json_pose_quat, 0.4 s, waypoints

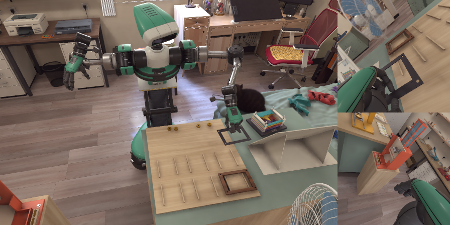R 327 -449 309, 0 0 -100, 76 -65 0, 96, tips 15 -12 123, 21 106 124, 4 106 125, -13 107 122, -28 104 102. L 594 323 79, 1 0 -100, -100 -8 -1, 6, tips 18 -32 107, 18 -61 108, 6 -45 63, -10 -42 56, -22 -42 51. Base. Camera 1336 -154 925, -74 13 -66, 18 98 0
{"right": {"position": [0.327, -0.449, 0.309], "rotation": [0.001, -0.908, -0.418, -0.001], "gripper": 0.096, "thumb": [0.015, -0.012, 0.123], "index": [0.021, 0.106, 0.124], "middle": [0.004, 0.106, 0.125], "ring": [-0.013, 0.107, 0.122], "little": [-0.028, 0.104, 0.102]}, "left": {"position": [0.594, 0.323, 0.079], "rotation": [0.006, -0.734, 0.679, -0.003], "gripper": 0.006, "thumb": [0.018, -0.032, 0.107], "index": [0.018, -0.061, 0.108], "middle": [0.006, -0.045, 0.063], "ring": [-0.010, -0.042, 0.056], "little": [-0.022, -0.042, 0.051]}, "base": [0.000, 0.000, 0.000]}

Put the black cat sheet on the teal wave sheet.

{"left": {"position": [0.532, 0.476, 0.106], "rotation": [0.003, -0.754, 0.657, 0.001], "gripper": 0.000, "thumb": [0.018, -0.035, 0.104], "index": [0.019, -0.056, 0.105], "ring": [-0.010, -0.043, 0.056], "little": [-0.021, -0.042, 0.051]}}
